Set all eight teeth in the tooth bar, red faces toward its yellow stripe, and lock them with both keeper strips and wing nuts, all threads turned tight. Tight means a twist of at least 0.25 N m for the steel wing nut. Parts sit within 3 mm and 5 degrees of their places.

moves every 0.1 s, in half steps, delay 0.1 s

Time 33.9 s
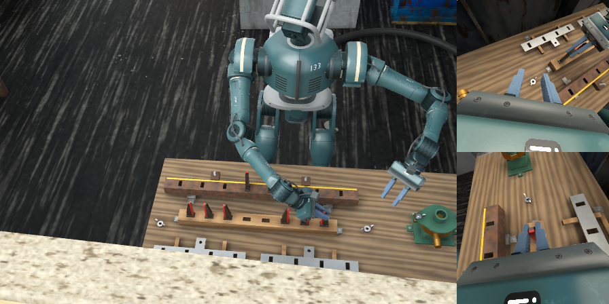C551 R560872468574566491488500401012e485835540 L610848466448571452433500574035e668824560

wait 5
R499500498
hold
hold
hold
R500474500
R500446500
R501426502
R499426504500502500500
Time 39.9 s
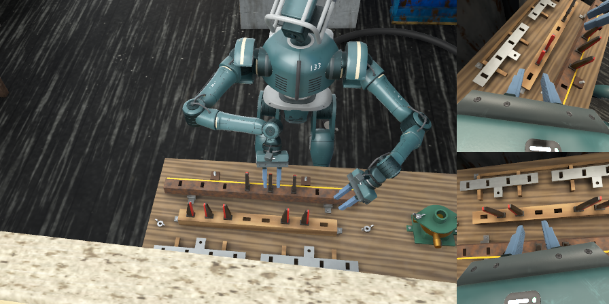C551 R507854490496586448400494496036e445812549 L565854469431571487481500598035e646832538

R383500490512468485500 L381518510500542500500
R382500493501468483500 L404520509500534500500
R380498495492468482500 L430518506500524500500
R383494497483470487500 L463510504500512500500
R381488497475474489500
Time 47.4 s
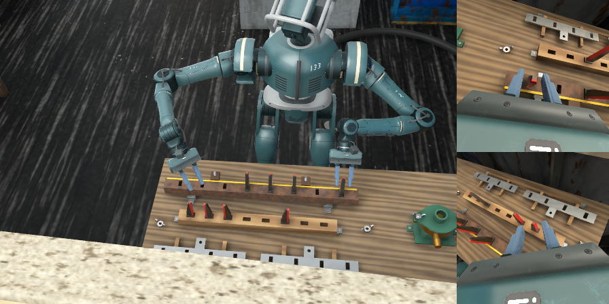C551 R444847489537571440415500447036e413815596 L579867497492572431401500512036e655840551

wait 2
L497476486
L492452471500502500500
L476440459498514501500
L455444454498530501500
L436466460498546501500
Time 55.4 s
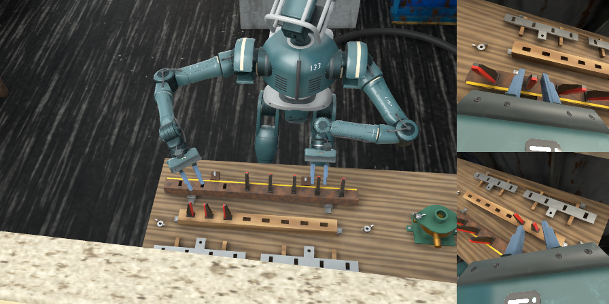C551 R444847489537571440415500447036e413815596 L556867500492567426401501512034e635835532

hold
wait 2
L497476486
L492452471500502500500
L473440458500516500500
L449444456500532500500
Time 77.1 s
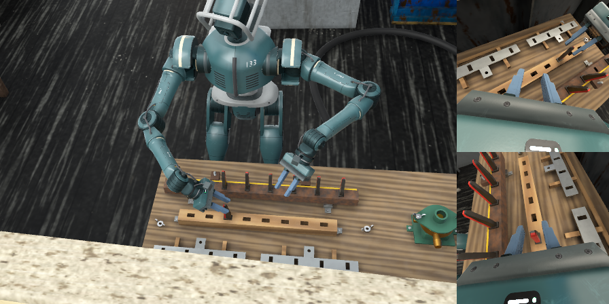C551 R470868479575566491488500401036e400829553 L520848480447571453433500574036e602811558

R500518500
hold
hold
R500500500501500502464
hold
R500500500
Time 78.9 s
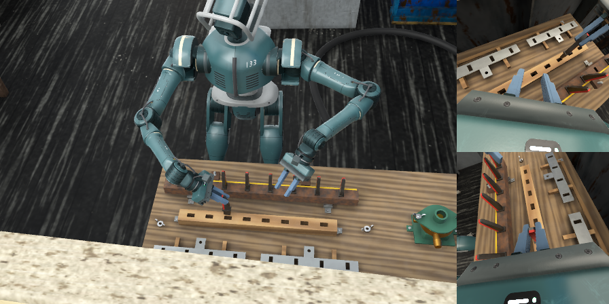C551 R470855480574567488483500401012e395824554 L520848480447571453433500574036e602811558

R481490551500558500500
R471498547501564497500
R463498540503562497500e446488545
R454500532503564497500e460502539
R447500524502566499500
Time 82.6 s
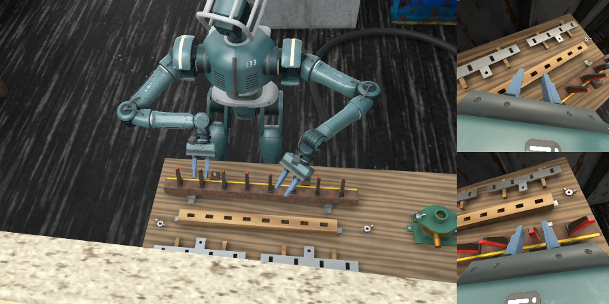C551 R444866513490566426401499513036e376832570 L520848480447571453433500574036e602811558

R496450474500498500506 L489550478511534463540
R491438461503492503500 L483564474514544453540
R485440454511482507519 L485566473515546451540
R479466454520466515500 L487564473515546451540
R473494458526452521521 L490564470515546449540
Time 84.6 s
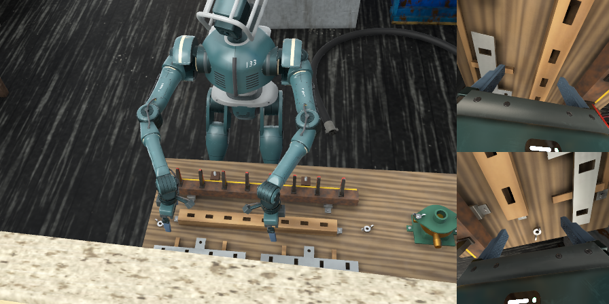C551 R416880479490600502486500401108e401817550 L514881465510599499513500599108e546814529

hold
hold
B503504500
B508511500
B514518500
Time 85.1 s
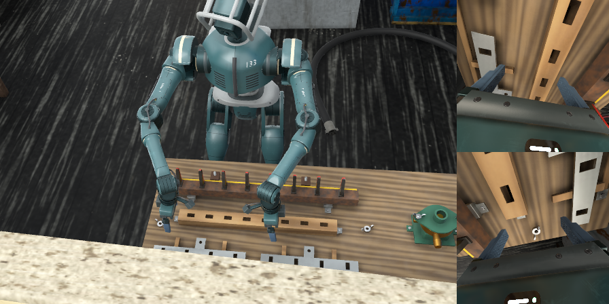C551 R415881479490599501487499401108e401817550 L514880465510599499513500599108e546814529

B520524500
B524529500
B525532500
B526533500
B525532501
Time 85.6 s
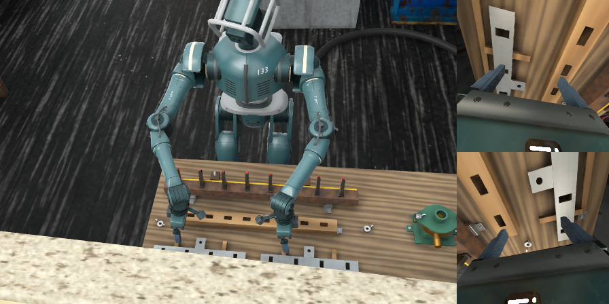C551 R427881466490599501487500401108e413817537 L526881452510599499513500599108e558814517

B523529501
B520525500
B515519500
B509512500
B504504500
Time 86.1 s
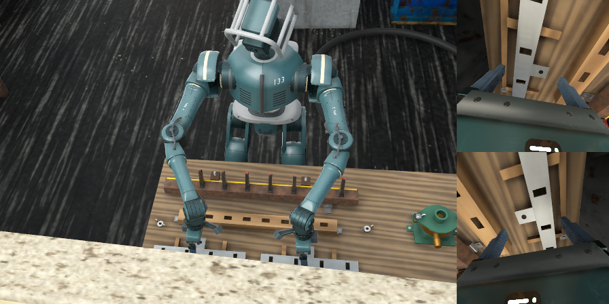C551 R441881452489599501487500401108e426817524 L540881438510599499513500599108e571814503

hold
hold
hold
hold
hold
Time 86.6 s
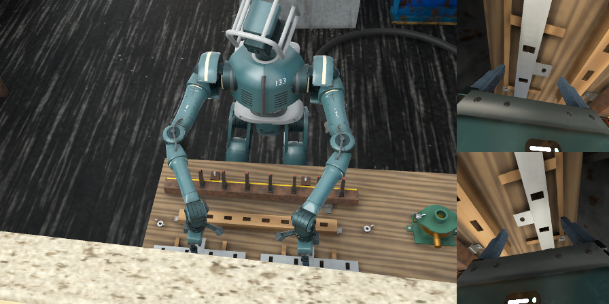C551 R441881451490599501487499401108e427817523 L540881437510599499513500599108e572814502

hold
R500518500 L505518503
R500536500501498502500 L509536503500498500500
R502546499 L511546503
R501544497501498502500 L511546503500498500500
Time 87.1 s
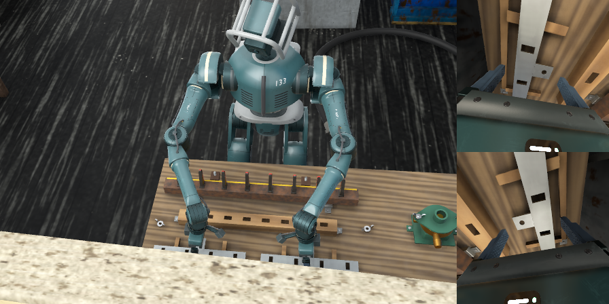C551 R442886451489599501488500401108e428819522 L542885438510599499513500599108e573816502

R498538501 L507542502
R499528498 L503532501
R500516500 L500516500
hold
hold
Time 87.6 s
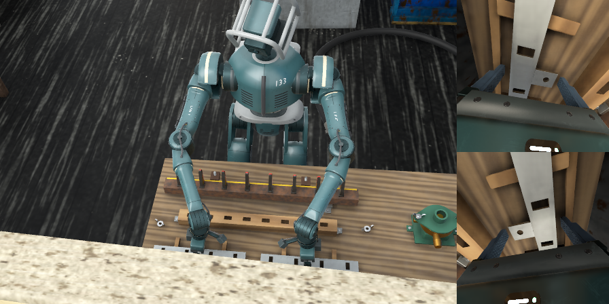C551 R442893451488599502488500401108e432824522 L543894438510599499512500599108e572820503

R497500499500500500460 L498500501500500500460
R497500499500500500460 L498500501500500500460
R500500500500500500460 L500500500500500500460
R500500500500500500460 L500500500500500500460
R500500500500500500460 L502500499500500500460
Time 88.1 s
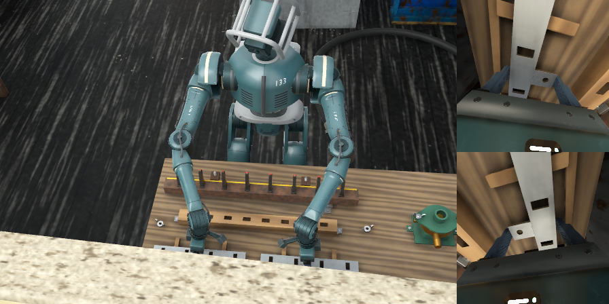C551 R442893451488599502488500401088e432824522 L543894438510599499512500599088e572820503

R500500500500500500490 L502500499500500500490
R500500500500500500490 L502500499500500500490
R500500500500500500490 L502500499500500500490
hold
hold
L500500500
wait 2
R500472500 L500474500
R501444502 L501446502
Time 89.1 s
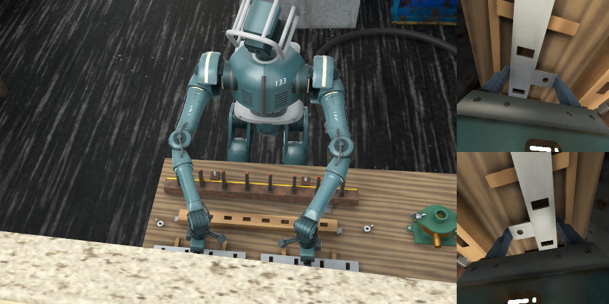C551 R442893451488599502488501401088e432824522 L543894438511599499512499599088e572820503

R503414508 L500416506
R505402522 L500402519
R509406539 L498406539
R513420557499500498500 L500418557
R514438575 L502436575497502499500
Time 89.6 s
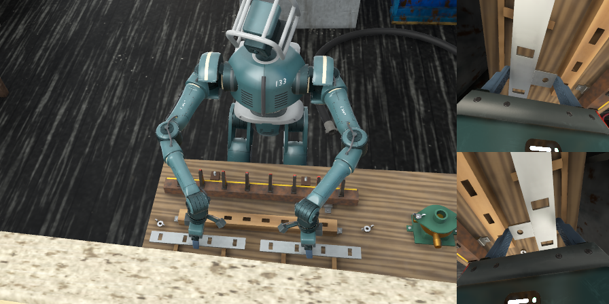C551 R443872457488599502488500401088e422814524 L543873444510599500512499599088e582810503

R516448585 L501448586
R518456593500502500500 L499456593
R518458593 L499458593
R519462595 L502462594500502500500
R517466596499500498500 L504468594
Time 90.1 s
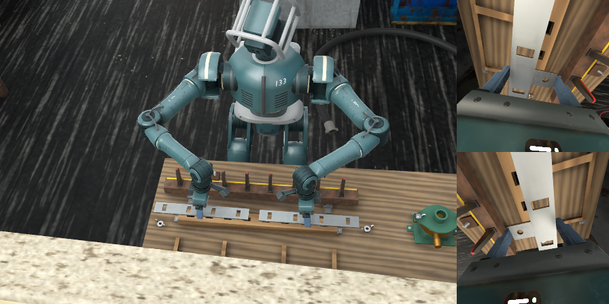C551 R447861480489599502487500401088e405809535 L543861467511599499513500599088e599802508

R518474597 L505476597e542482524
R514480594 L508482594
R512488580 L507490580
R509494558 L506494557
R506498530 L503496528
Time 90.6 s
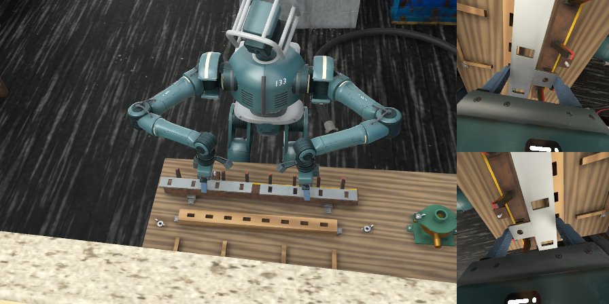C551 R451856503489599501487500401088e395808544 L544856491511599499513500599088e609799514

R503496509 L501496508
hold
hold
hold
L501496502498500501500
R504496513 L501496515
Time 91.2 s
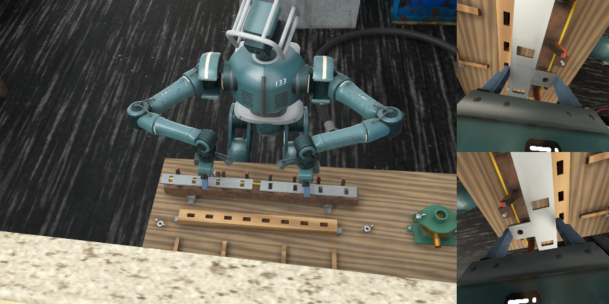C551 R452856506490599502487500401088e394808545 L545856493511599499513499599088e610799515

R511496539 L501496535
R515496558 L503496554
R518496566499498503500 L506494563501498502500
R514502554 L506498557
R508510529500498500500 L503504541
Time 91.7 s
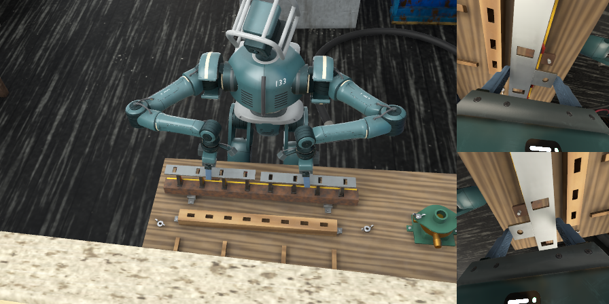C551 R454856516489599501487500401088e393809547 L545856503510600499513499599088e614800517

R503516509 L500510525
R501520502 L499514511
R500528500e502506499 L501518502
R499536498e501510502 L500518500e497502499
R501542497e502518499 L500526500
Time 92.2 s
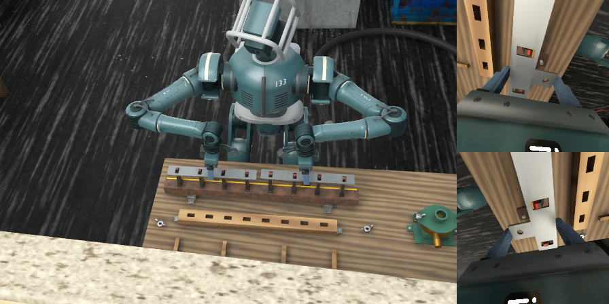C551 R456862520489599501488500401088e392811548 L546860509510600500512499599088e615802518

R501552497e499524503 L499538498498498501500
R499552498e503524501 L499550498
R499542498e501518502 L499550496
R500534500e501518502 L500546500
R500528500e501514502 L500532500
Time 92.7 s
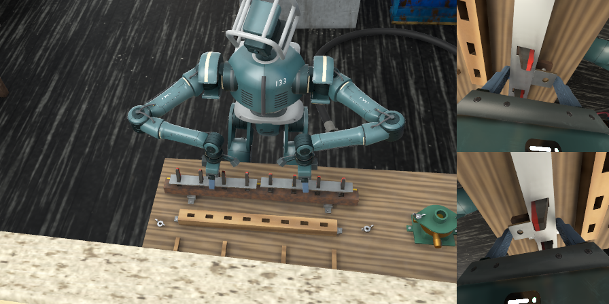C551 R455876519489599501488500401088e393817548 L546873508510600500512499599088e614806517

R500520500e502506499 L500526500
R503506501 L500522500
L498518501
hold
hold
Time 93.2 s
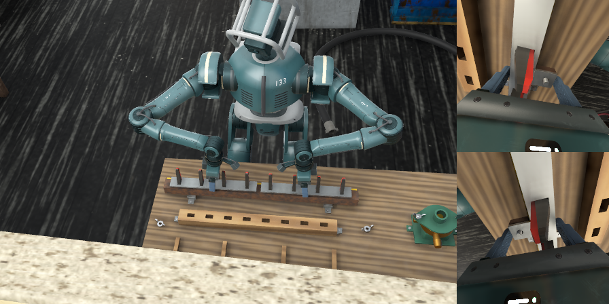C551 R455880519489599502488501401088e393819548 L546881508510600500512499599088e613810516

L500500500
hold
R503510501497502499516 L500504500500500500516
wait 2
R502510506498500501500
hold
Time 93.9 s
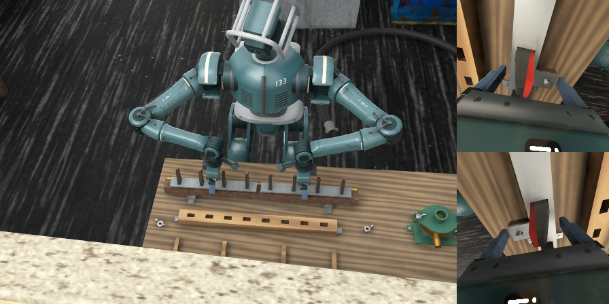C551 R456881519490599502488501401104e393819548 L546882508510600500512499599104e613811516

hold
R498488501 L502488499
R498466501 L502468499
R501444502 L500444500
R501426502 L500426500
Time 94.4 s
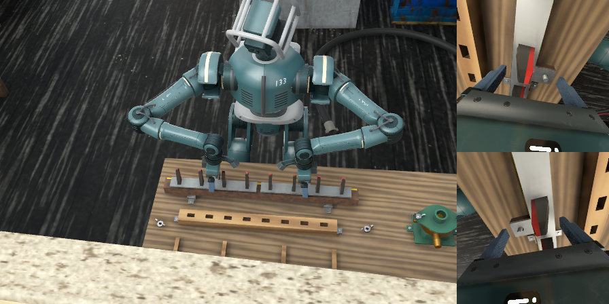C551 R455878519489599501488500401104e392818549 L546878508510600500512499599104e614809516

R500418500 L501420502
R500418500 L503420501
R500430500 L502430499
R500450500 L500450500e497468503
R500470500 L500470500e499478503
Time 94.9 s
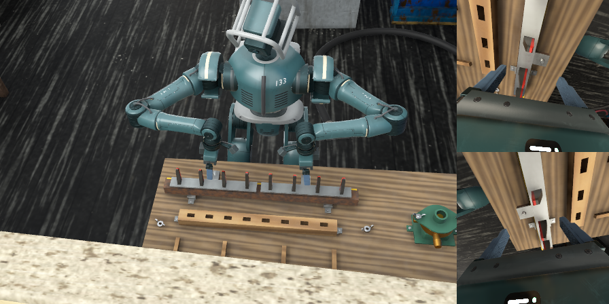C551 R456856519490599501488500401104e392809548 L546856508509600500512499599104e615801518

R500488500 L500488500
R500498500
hold
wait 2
R479498482499504490479 L521500480500498506490
R454496463497510480460 L545500458500494513476
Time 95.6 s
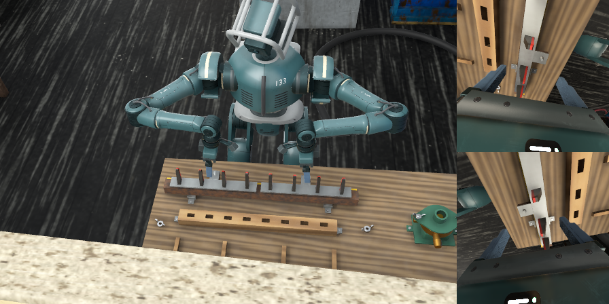C551 R456854519490599501487500401104e392807548 L546854508509600500512499599104e615798518

R429496446497516484500 L565498443501490515500
R411496435497520492460 L579494434501486510478
R406504432499520498500 L584494428499486504500
R403516431500522500474e490498516 L584496428498486501483
R408532433498522501500 L582500431500486500500
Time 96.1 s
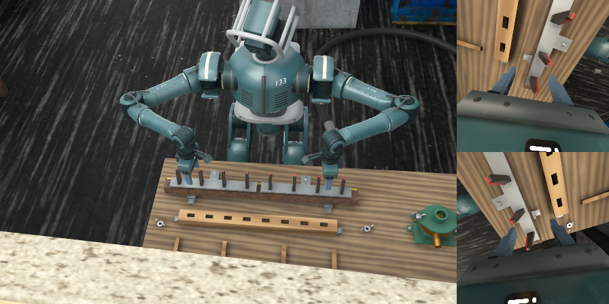C551 R436853505501600500473501404063e385809559 L564853493500600500502500600067e628802531

R411546435498522501500 L584508430500484500489
R418564439501522502500 L582524431500484500500
R425576445501522502500 L577540432499486498500
R436588452498522501500 L567562442499486498500e496510493
R444592458498520501500 L553578451498486501500
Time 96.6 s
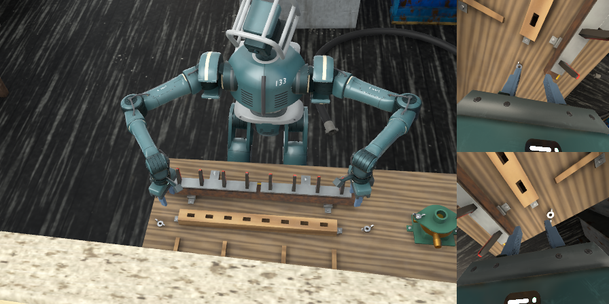C551 R412867488500600501454501411046e386813558 L586858474500600501488499599047e631805534

R457582466498518501500 L539592464498486501500
R471560476498512501500 L527598474500486500500
R485534488 L518586484500488500500
R496512495501502502500 L509564489498492501500
R502500499 L503532495497496499500
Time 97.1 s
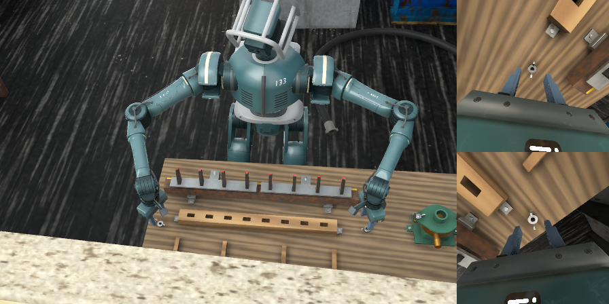C551 R402886481500600500442500418046e389819554 L597881466500600501475499597047e629811531

hold
L500500500
hold
hold
hold
R500518500 L509514508500498500500
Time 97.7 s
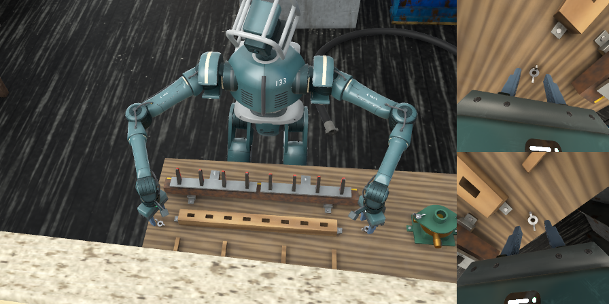C551 R402886481500600501442500419046e389819554 L598886465500600500474500596047e628812531

R500536500499502498500 L516532516501496502500
R500546500 L513544513501496502500
R502542499500502500500 L503544503500498500500
R499534498 L500536500
R500522500 L500526500
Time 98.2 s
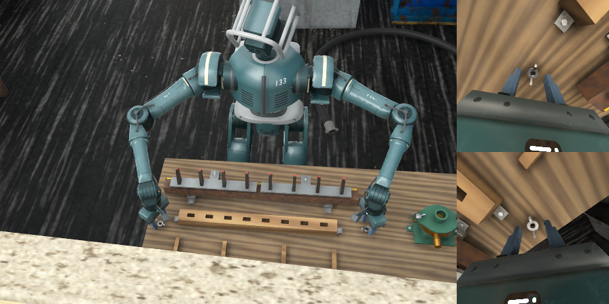C551 R402894481500600500441500419046e390823553 L600894467500600500471500596047e629815532

R500510500 L500514500
hold
hold
R500502500500500500460 L499500498500500500460
R500502500500500500460 L499500498500500500460
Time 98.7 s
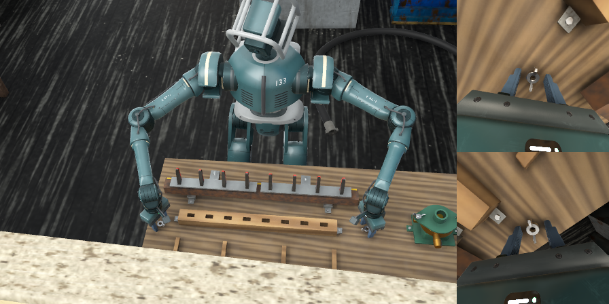C551 R402897481500600500441500419046e391824553 L600897467500600500471500596047e628816531

R500502500500500500460 L500500500500500500460
R500502500500500500467 L500500500500500500467
hold
hold
hold
hold
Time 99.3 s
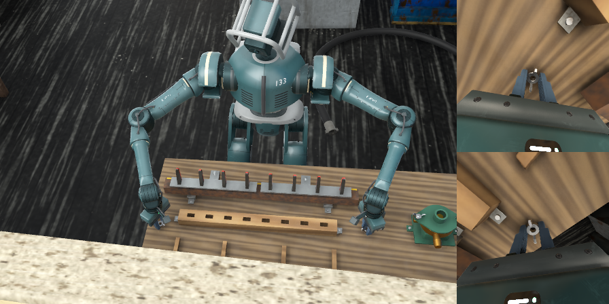C551 R402897481500600500441500419024e391824553 L600897467500600500471500596024e628816531

R506468511500476500500 L491466505500480500500
R514432523498450501500 L478428511500454500500
R521404531498422501500 L465402520500428500500e513464513
R527394537500402500500 L454396528500410500500e509464509
R540390539500392500500e487474517 L442398534500400500500e504468507
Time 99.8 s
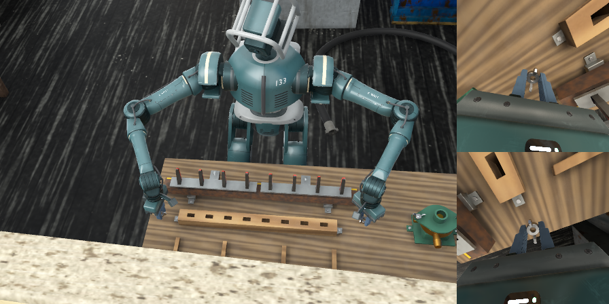C551 R405882486500600499481499402024e387819557 L594881470500600500436500577024e630812533

R552396542501390502500e487464519 L431406540500398500500e498472501
R566412541501392502500e494460506 L424420544500400500500e492478490
R580424539500394500500e501470496 L418430546501402502500e486476484
R592446537502396499500e508482480 L413444548501402502500
R602464536503396501500 L407454550501402502500
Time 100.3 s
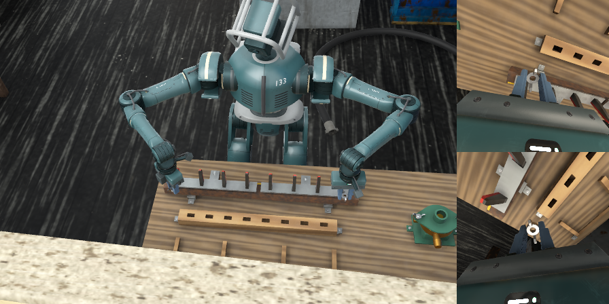C551 R423857496500600499572500431024e384810561 L574858481500600499400500495024e630804533

R609480536501396502500 L404470553501402502500
R607494536500398500500 L404486553501406502500
R595502534500412500500 L411500549501418502500
R577504529500432500500 L427510539501434502500
R551504521501456497500 L452512527501458502500
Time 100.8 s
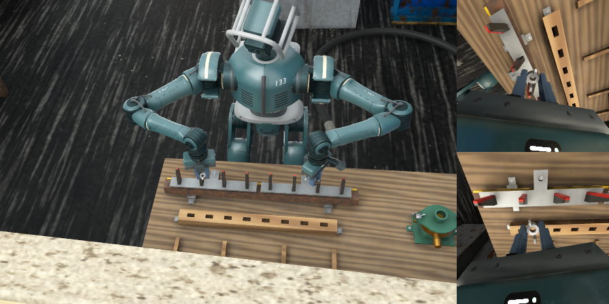C551 R450854506499600500599501514024e390809551 L549853494500600500436500424024e620800522

R522502510501482497500 L480506511500482500500
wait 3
L500500500
hold
R497500499
hold
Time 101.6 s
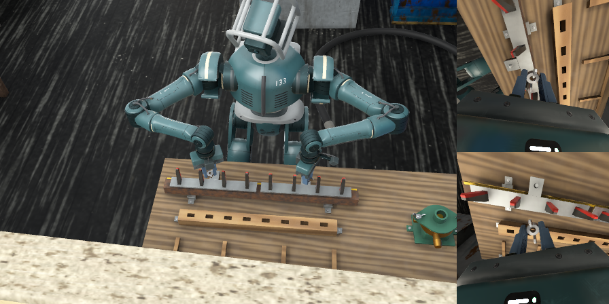C551 R454854508500600500596500527024e392809548 L544855497500600500446500416024e616800519

hold
hold
B494500500
B481500500
B467500499
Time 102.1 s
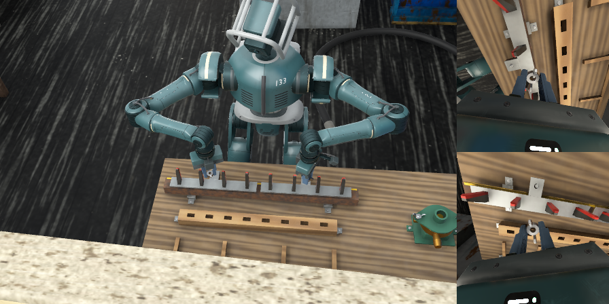C551 R454855509500600501596499527024e392809549 L545855498500600500446500416024e616800520

R502496506 B459500499
R501498504498500501500 B462500499
B474500499
hold
hold
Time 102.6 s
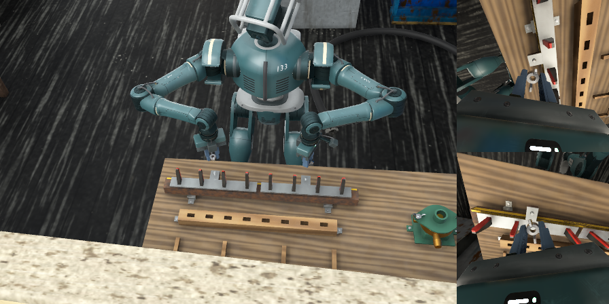C551 R457854527500600499596500527024e394809567 L547854516500600499446499416024e618800537

hold
hold
hold
hold
hold
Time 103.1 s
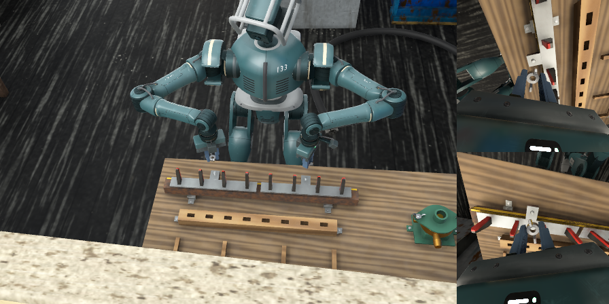C551 R456854526500600500596500527024e394809567 L547855515500600500446500416024e618800537

R500522500 L500522500
R500544500 L500544500500498500500
R499550498 L499550498
R499544498 L497542499501498502500
R500526500 L500524500
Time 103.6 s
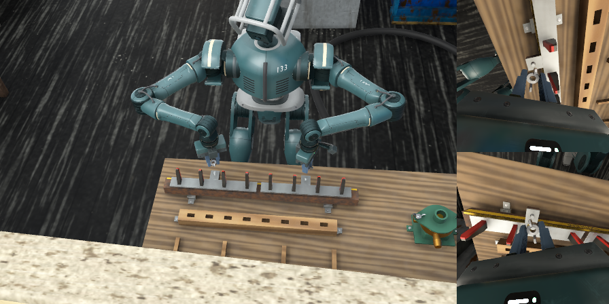C551 R456862526500600500596500527024e394812568 L546862515500600500447500415024e618803536

L500508500
hold
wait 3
R501498497
hold
hold
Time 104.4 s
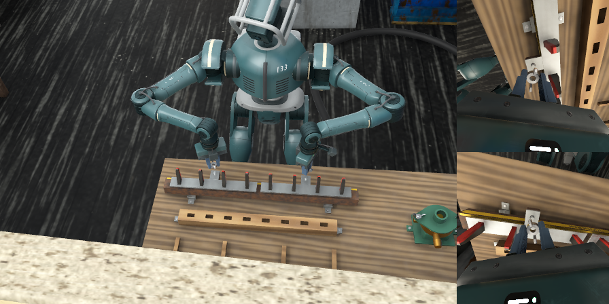C551 R456865526500600500596500527024e394814568 L546865515500600500447500415024e618805536

hold
R498520501 L501520497
R498540501 L501540497
R500546500503500501500 L501544497502500499500
R500540500 L501538497
R501528502 L502528499
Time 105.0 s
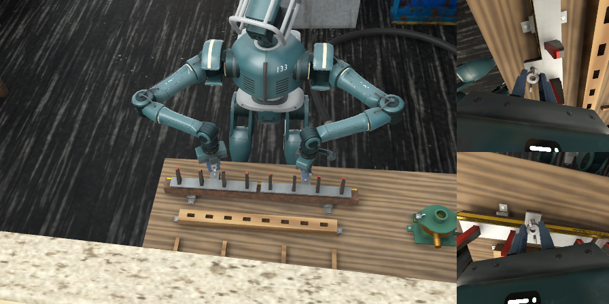C551 R456872526500600500596500527024e394817568 L547872514500600501447501415024e618807536

R500516500 L500516500
R500512500 L500512500
R500514500 L500512500
L500508500
hold
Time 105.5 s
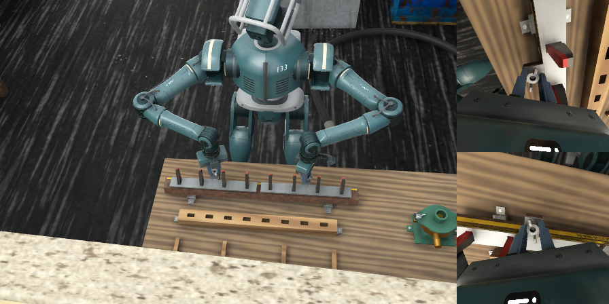C551 R456877526499600501596501527024e395819568 L547877514500600501447501415024e617810536

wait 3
L499500498
hold
hold
R500502500500550500500 L499500496500550500500e499490498
R500502500500600500500 L499500496500600500500
R500502500500620500500 L499500496500618500500
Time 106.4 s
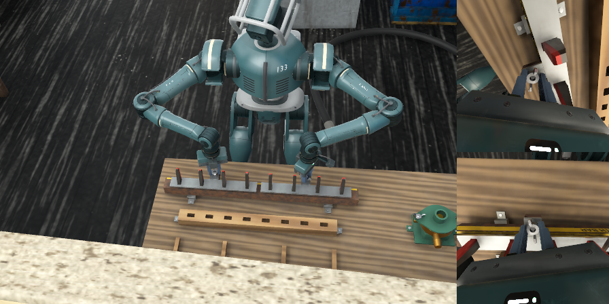C551 R456877526499600501600501502024e395819568 L547878514500600501428501430024e617809536

R500502500500622500500 L499500496500622500500
R500502500500620500500e502502499 L497500497500622500500
R499502498500620500500 L497500497500622500500
R501502497500622500500 L497500497500622500500e497492497
R501502497500620500500 L497500499500622500500
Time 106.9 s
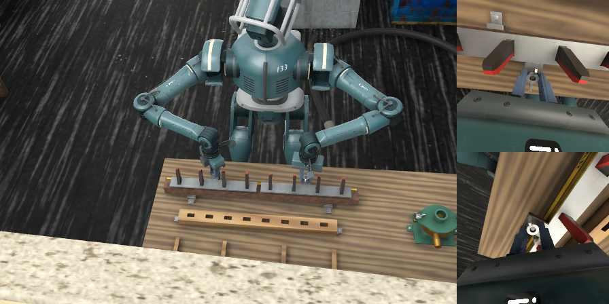C551 R456877526500600501546501411024e395821568 L546878514500600501406500534024e617809535

R501502497500622500500 L497500499500624500500
R501502497500620500500 L497500499500622500500
R499502498500620500500e502508499 L497500499500620500500e497494499
R499502498500620500500 L497500499500622500500
R499502498500620500500 L499500498500620500500
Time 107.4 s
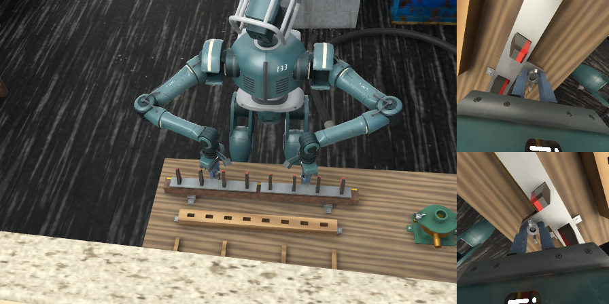C551 R456877526499600500448500414024e395823569 L546878515500600501479499598024e617808535

R501502497500612500510 L499500498500612500510
R501502497500568500500 L499500498500570500500
R499502498500524500500 L499500496500526500500e497494499
hold
hold
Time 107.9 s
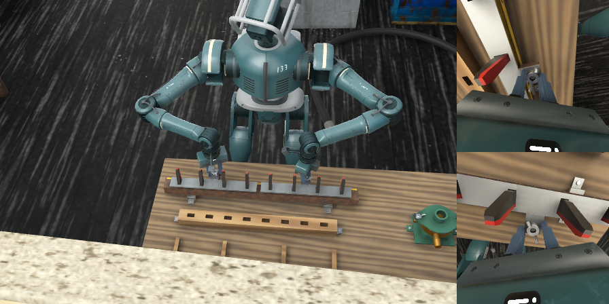C551 R456878526499600500404499474034e395825569 L546878515500600501553499585024e617807535

hold
hold
L501500502
R500498500 L501498502
R500484500 L503486501
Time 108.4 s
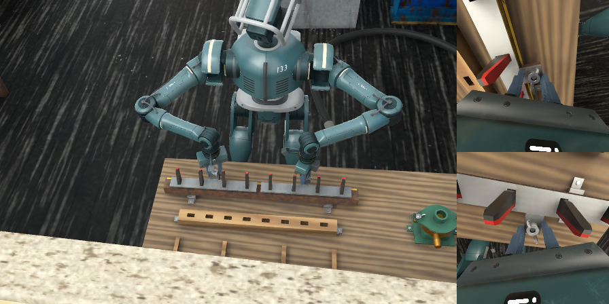C551 R456878526499600500404499473034e395825569 L546878514500600501553499585034e616807535

R501470502500500500496 L502470499500500500496
R503464501 L503464501
R505466503502500499470 L504468505500500500470
R514476504 L508478512
R521490508 L511490520
